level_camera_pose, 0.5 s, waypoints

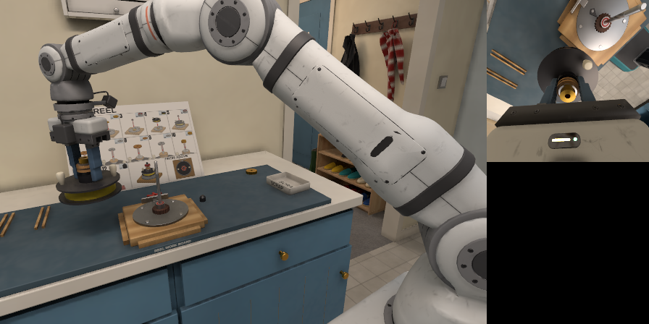R -338 212 569, 0 100 0, 95 0 -32, 38. Camera 381, 0 31 95, 100 1 0
R415553392500600500595500468038

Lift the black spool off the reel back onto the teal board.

R407576388500600500595500468000
